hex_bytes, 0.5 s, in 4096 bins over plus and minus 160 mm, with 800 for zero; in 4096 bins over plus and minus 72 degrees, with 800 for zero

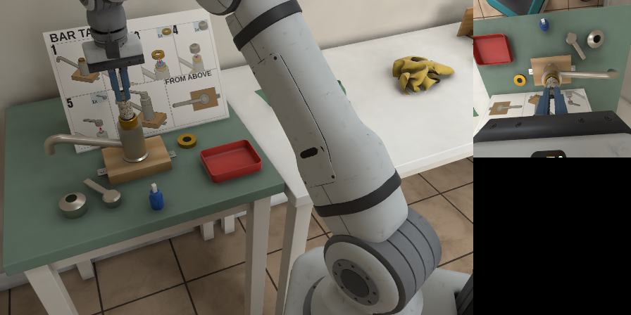R -250 483 773, 0 100 0, -92 0 -38, 8. Base. Camera 687, 0 65 76, 100 0 0

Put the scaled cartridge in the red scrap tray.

9964747887FE7FD7DFFFF800800800
